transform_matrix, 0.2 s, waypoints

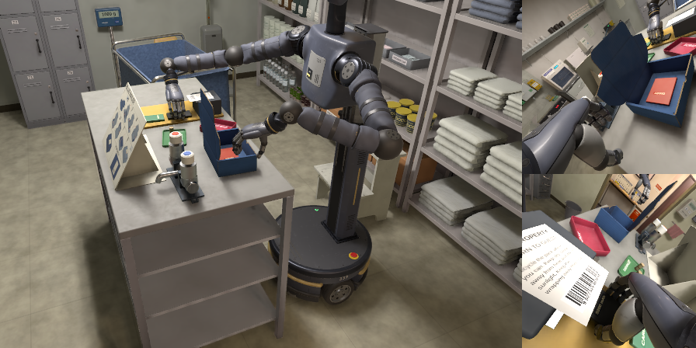R 601 -370 877, 0 1 -100, 0 100 1, 56, tips 15 10 124, 21 81 125, 4 80 126, -12 79 122, -27 78 109. L 497 272 1006, 14 -11 -98, -78 59 -18, 52, tips 15 -13 124, 21 -80 126, 3 -81 125, -13 -81 122, -27 -83 109. Base. Camera 942 1464 1748, -32 -77 -55, -93 37 2
right matrix: -1.000 -0.002 0.000 0.601 -0.002 1.000 0.014 -0.370 0.000 0.014 -1.000 0.877; gripper: 0.056; thumb: 0.015 0.010 0.124; index: 0.021 0.081 0.125; middle: 0.004 0.080 0.126; ring: -0.012 0.079 0.122; little: -0.027 0.078 0.109
left matrix: -0.604 -0.784 0.141 0.497 -0.797 0.594 -0.111 0.272 0.003 -0.180 -0.984 1.006; gripper: 0.052; thumb: 0.015 -0.013 0.124; index: 0.021 -0.080 0.126; middle: 0.003 -0.081 0.125; ring: -0.013 -0.081 0.122; little: -0.027 -0.083 0.109
base: 0.000 0.000 0.000

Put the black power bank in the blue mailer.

right matrix: -1.000 -0.002 -0.001 0.601 -0.002 1.000 0.018 -0.369 0.001 0.018 -1.000 0.882; gripper: 0.039; thumb: 0.016 0.029 0.123; index: 0.021 0.073 0.125; middle: 0.004 0.074 0.125; ring: -0.012 0.078 0.122
left matrix: -0.604 -0.784 0.141 0.498 -0.797 0.594 -0.111 0.272 0.004 -0.179 -0.984 1.006; middle: 0.004 -0.081 0.125
